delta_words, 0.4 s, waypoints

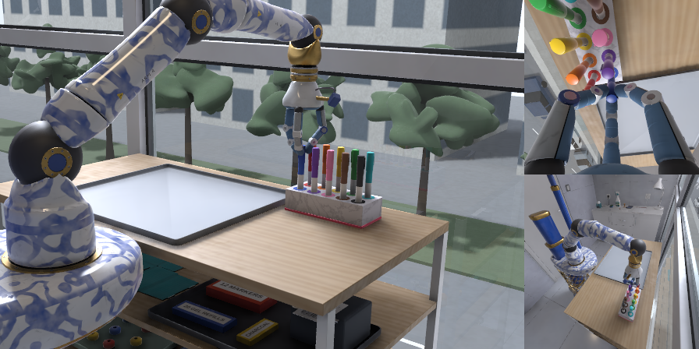R 94 296 1364, 1 100 -2, -98 0 -21, 10, tips 0 -13 146, 11 7 146, -11 7 146. Base. Camera 1222, 1 25 97, 100 -2 0

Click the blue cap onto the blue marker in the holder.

R up 7 tipaway 0 open 3t500498500i501501500m499501500
